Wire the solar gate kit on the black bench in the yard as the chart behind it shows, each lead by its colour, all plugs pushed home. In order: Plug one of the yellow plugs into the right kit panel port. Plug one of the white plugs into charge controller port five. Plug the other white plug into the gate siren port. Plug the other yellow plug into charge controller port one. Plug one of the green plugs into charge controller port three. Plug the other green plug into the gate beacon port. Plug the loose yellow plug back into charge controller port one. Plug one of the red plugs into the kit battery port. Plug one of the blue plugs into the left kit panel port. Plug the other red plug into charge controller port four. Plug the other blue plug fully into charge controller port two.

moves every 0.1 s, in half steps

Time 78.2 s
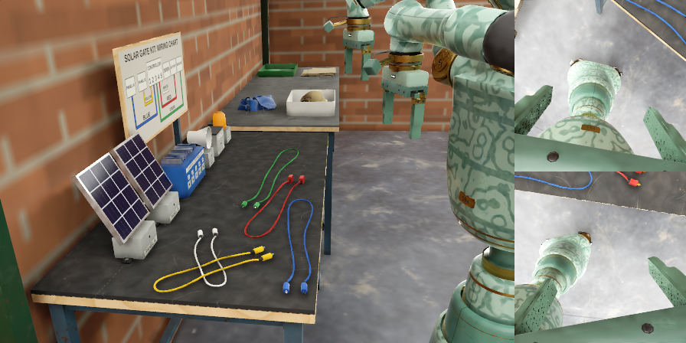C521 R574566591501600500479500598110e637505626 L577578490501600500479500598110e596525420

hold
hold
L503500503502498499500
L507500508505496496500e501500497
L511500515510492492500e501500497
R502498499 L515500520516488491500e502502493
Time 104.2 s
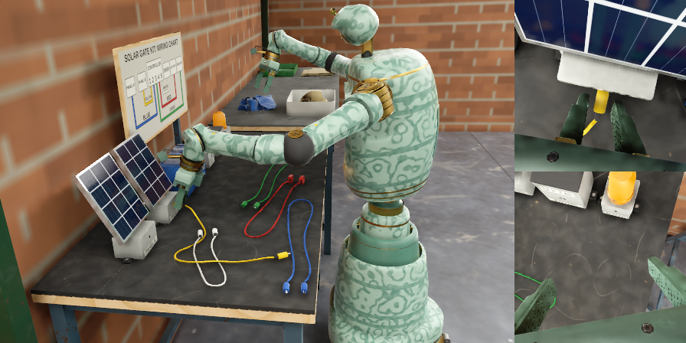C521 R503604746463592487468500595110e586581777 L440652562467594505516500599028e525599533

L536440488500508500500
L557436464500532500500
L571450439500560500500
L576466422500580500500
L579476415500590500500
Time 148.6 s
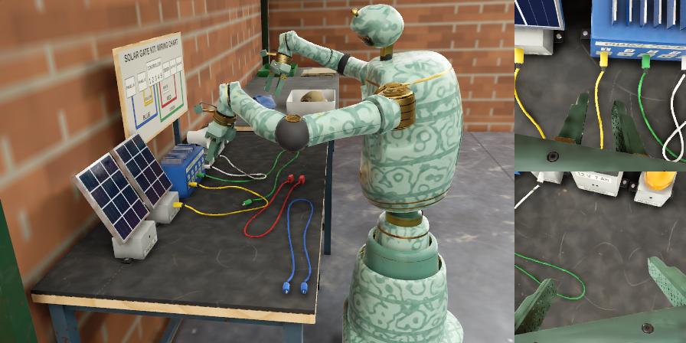C521 R513604725463592487468500595110e596581755 L463626592465593513536500593028e524588527

L551446395500520500500
L551446395500520500500
L551448397500520500500
L550448399500520500500
L550448401500520500500
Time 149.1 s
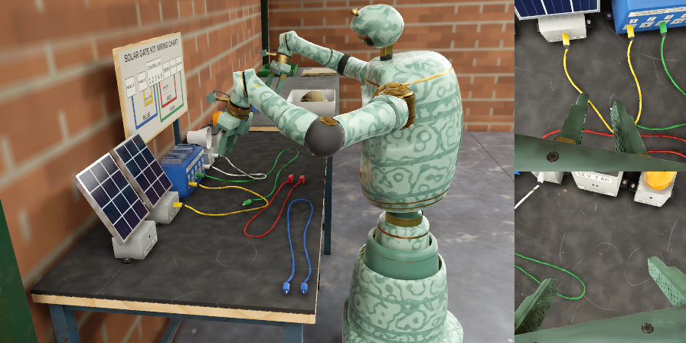C521 R513604725463592487468500595110e596581755 L476612565466592520552500585028e541584503

L546452410500518500500
L540460425500516500500
L523478456500510498500
hold
hold
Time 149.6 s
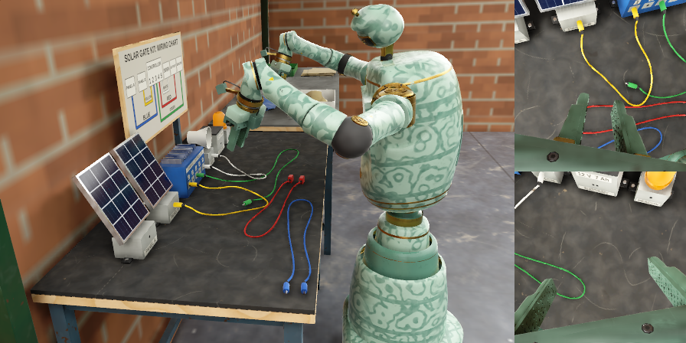C521 R513604725463592487468500595110e596581755 L484604550469592524561500579028e552581494

hold
B500501500
B503505500
B509511500
B515518500
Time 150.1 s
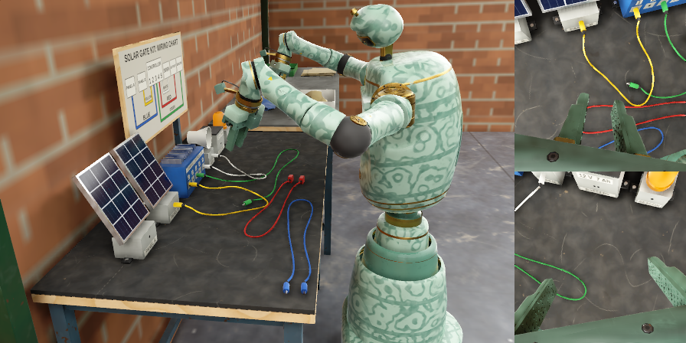C521 R512604723463592487468500595110e594581753 L482604549469592524561500579028e550581493

B519524500
B521527500
B520526500
B518523500
B514517500
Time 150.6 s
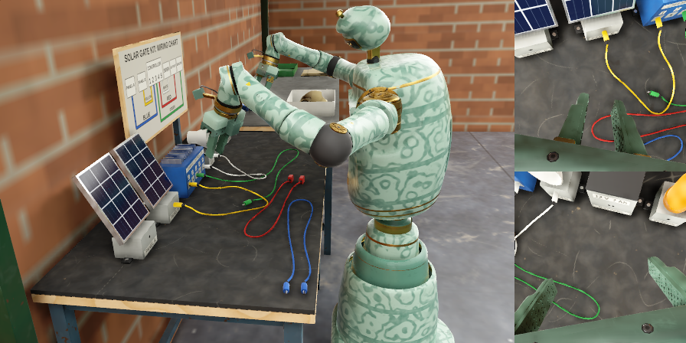C521 R499604712463592487468500595110e582581742 L470604537469592524561500579028e538581482

B508510500
hold
hold
hold
hold
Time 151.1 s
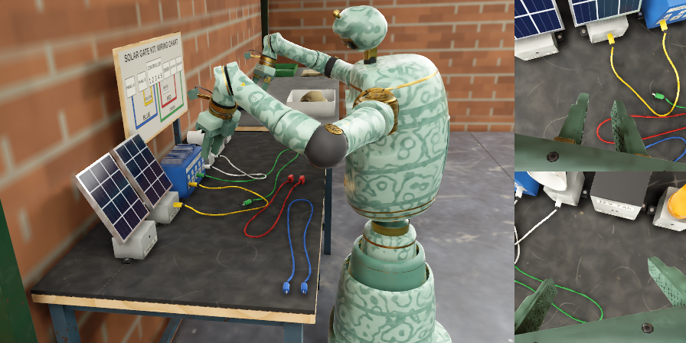C521 R497604710463592487468500595110e580581740 L468604535469592524561500579028e536581480

hold
hold
R501500494500500500460
R499510465500496500460
R495520429500492500460
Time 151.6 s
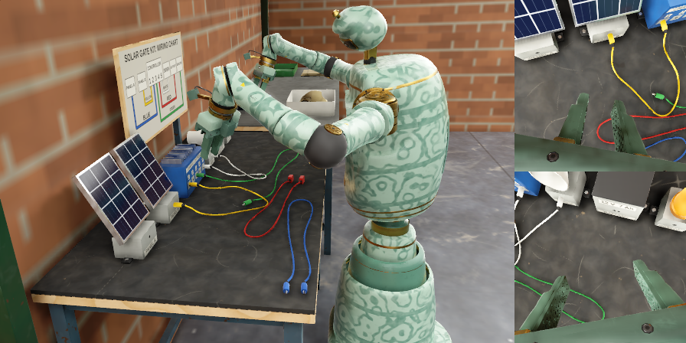C521 R497605707463592487467500594070e579582740 L468604535469592524561500579028e536581480

R495530400500488498460
R494534385500488498463
R494536379500486498500
R494536377500486500500
R495536375500486500500
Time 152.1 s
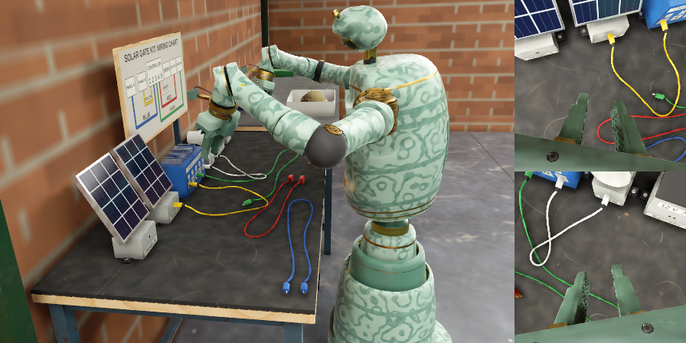C521 R495614677466593484457500590028e564584734 L468604535469592524561500579028e536581480

R494536377500486500500
R494534379500486498500
R494534379500486498500
R494536379500486500500
R494536377500486500500
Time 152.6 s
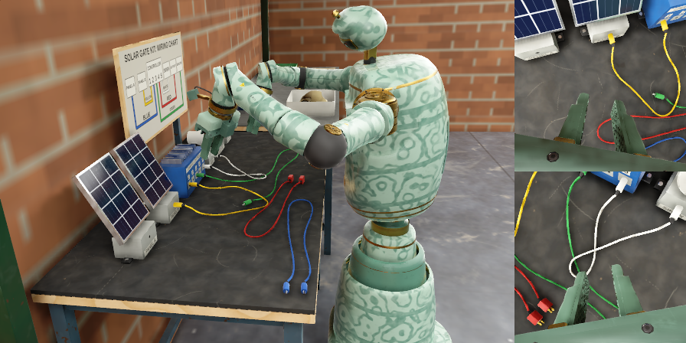C521 R494624645470593481446500584028e543588719 L467604535469592524561500579028e536581480

R494536377500486500500
R492536378500486500500
R492536378500486500500e447528402
R494534379500486500500e454530397
R494536377500486500500
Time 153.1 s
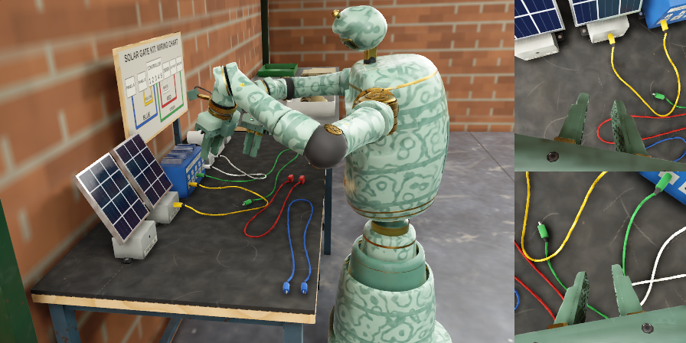C521 R492634612474594478435500576028e527593693 L467604535469592524561500579028e536581480

R492538378500486500500
R492542385500488500500
R494548395500488502500
R494552418500490502500
R495550445
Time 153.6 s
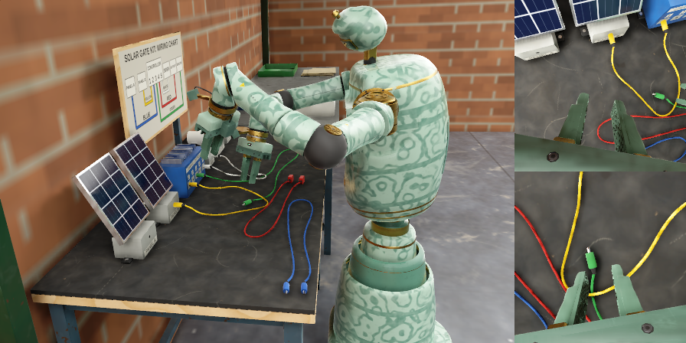C521 R491645584477594476427500569028e522600667 L468604535469592524561500579028e536581480

R497532472498498501500
R498512493
hold
R499500504500500500500
hold
